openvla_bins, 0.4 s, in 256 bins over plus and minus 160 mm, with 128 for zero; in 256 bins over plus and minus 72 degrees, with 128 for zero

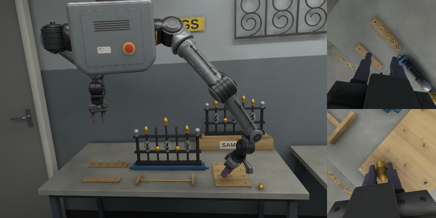R 325 339 1295, -32 76 56, 71 -20 67, 25. L -379 77 1451, -3 91 40, 87 -17 46, 44. Base. Camera 1468, -6 -97 -24

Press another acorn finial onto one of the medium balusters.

96 88 131 116 100 106 0 128 128 128 128 128 128 119 128 128 128
